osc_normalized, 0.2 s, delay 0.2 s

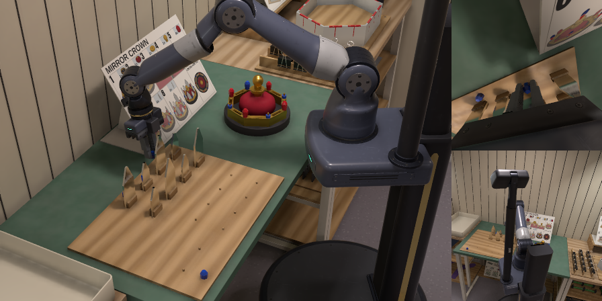R 618 -15 64, -13 9 -99, -60 -80 1, 17. Base. Camera 455 1448 1119, -3 -81 -59, -100 4 -1

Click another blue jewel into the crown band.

[-0.089, -0.086, 0.228, -0.001, -0.001, -0.042, 1.00, 0.000, 0.000, 0.000]
